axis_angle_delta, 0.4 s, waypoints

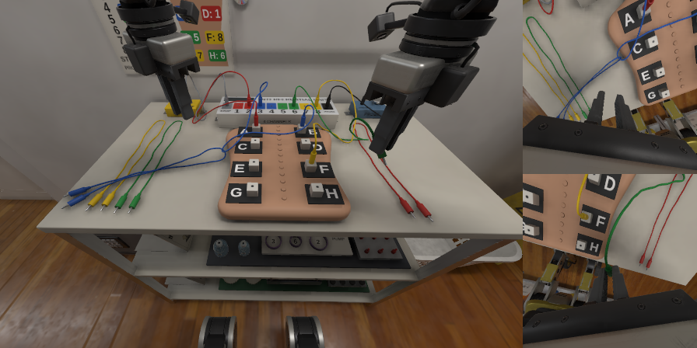R 358 -187 169, -2 -2 -100, 50 -87 0, 10. L 463 151 169, 3 -2 -100, -61 -79 0, 20. Base. Head 0 46. Camera 120 0 345, 70 0 -72, 0 -100 0

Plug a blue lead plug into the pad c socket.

right position: 0.1 4.0 1.6; rotation: 0.50 -0.62 0.61 28.2; gripper: 0.0
left position: -5.5 15.2 -2.8; rotation: 0.63 0.78 -0.04 20.5
base: 0.0 0.0 0.0
